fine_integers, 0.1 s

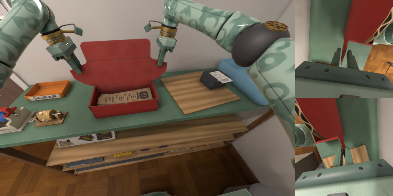R 652 -155 203, 1 18 -98, 100 0 0, 8. L 652 225 201, 0 -18 -98, -100 0 0, 21. Base. Head -10 46. Camera 182 -13 448, 69 -12 -72, -17 -99 0
65176,-15504,20327,-21348,-21278,-1947,841,65214,22459,20144,21264,-21306,1922,2057,0,0,0,-1678,8011

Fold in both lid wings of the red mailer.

65186,-15510,20357,-21338,-21298,-1954,0,65236,22439,20145,21271,-21305,1924,19,-16,17,1,-1674,8011
